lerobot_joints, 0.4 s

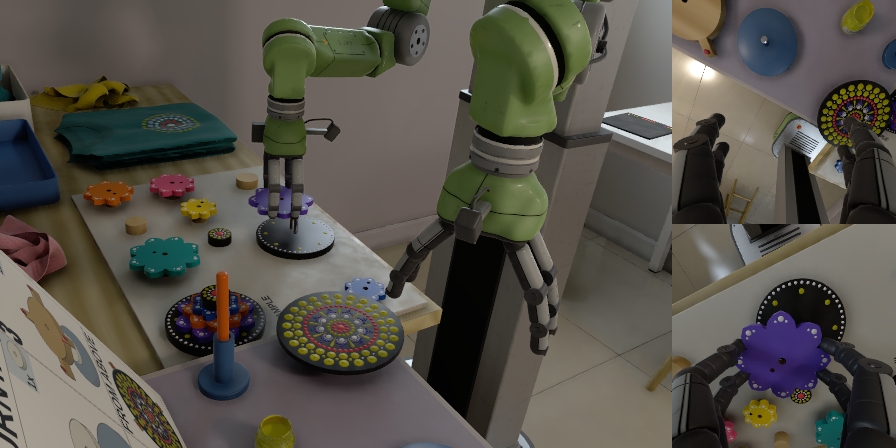R joints -23 -26 27 99 136 124 89, 330 -96 857, 0 -1 -100, 33 94 -1, 80, tips 20 -49 147, 18 47 147, -18 45 147, -18 -49 147. L joints 37 -35 84 56 131 132 -145, 369 413 985, 0 0 -100, 51 -86 0, 126, tips 18 74 147, 18 -74 147, -18 -74 147, -18 74 147. Torso joints 828. Base. Camera 764 781 1338, -47 -75 -47, -87 49 8
{"right_j1.pos": -22.5, "right_j2.pos": -26.2, "right_j3.pos": 26.7, "right_j4.pos": 98.7, "right_j5.pos": 136.4, "right_j6.pos": 123.6, "right_j7.pos": 88.9, "right_grip.pos": 63, "right_thumb_x.pos": 19.8, "right_thumb_y.pos": -49.0, "right_thumb_z.pos": 146.7, "right_index_x.pos": 18.4, "right_index_y.pos": 46.9, "right_index_z.pos": 146.8, "right_middle_x.pos": -18.4, "right_middle_y.pos": 45.0, "right_middle_z.pos": 146.9, "right_ring_x.pos": -18.4, "right_ring_y.pos": -48.7, "right_ring_z.pos": 146.8, "left_j1.pos": 36.8, "left_j2.pos": -34.7, "left_j3.pos": 83.7, "left_j4.pos": 55.9, "left_j5.pos": 131.4, "left_j6.pos": 132.4, "left_j7.pos": -145.0, "left_grip.pos": 100, "left_thumb_x.pos": 18.4, "left_thumb_y.pos": 74.0, "left_thumb_z.pos": 146.6, "left_index_x.pos": 18.4, "left_index_y.pos": -74.1, "left_index_z.pos": 146.5, "left_middle_x.pos": -18.4, "left_middle_y.pos": -74.1, "left_middle_z.pos": 146.5, "left_ring_x.pos": -18.4, "left_ring_y.pos": 74.1, "left_ring_z.pos": 146.5, "t1.pos": 827.9, "forward.pos": 0.0, "left.pos": 0.0, "turn_left.pos": 0.0}

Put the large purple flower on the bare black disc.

{"right_j1.pos": -29.5, "right_j2.pos": -24.3, "right_j3.pos": 23.5, "right_j4.pos": 100.2, "right_j5.pos": 136.7, "right_j6.pos": 123.5, "right_j7.pos": 117.4, "right_grip.pos": 52, "right_thumb_x.pos": 17.8, "right_thumb_y.pos": -36.0, "right_thumb_z.pos": 146.7, "right_index_x.pos": 19.4, "right_index_y.pos": 23.9, "right_index_z.pos": 144.8, "right_middle_x.pos": -17.9, "right_middle_y.pos": 24.6, "right_middle_z.pos": 144.5, "right_ring_x.pos": -17.4, "right_ring_y.pos": -25.7, "right_ring_z.pos": 144.8, "left_j1.pos": 36.8, "left_j2.pos": -34.7, "left_j3.pos": 83.7, "left_j4.pos": 55.9, "left_j5.pos": 131.5, "left_j6.pos": 132.4, "left_j7.pos": -145.0, "left_grip.pos": 100, "left_thumb_x.pos": 18.4, "left_thumb_y.pos": 74.0, "left_thumb_z.pos": 146.6, "left_index_x.pos": 18.4, "left_index_y.pos": -74.1, "left_index_z.pos": 146.5, "left_middle_x.pos": -18.4, "left_middle_y.pos": -74.1, "left_middle_z.pos": 146.5, "left_ring_x.pos": -18.4, "left_ring_y.pos": 74.1, "left_ring_z.pos": 146.5, "t1.pos": 827.9, "forward.pos": 0.0, "left.pos": 0.0, "turn_left.pos": 0.0}
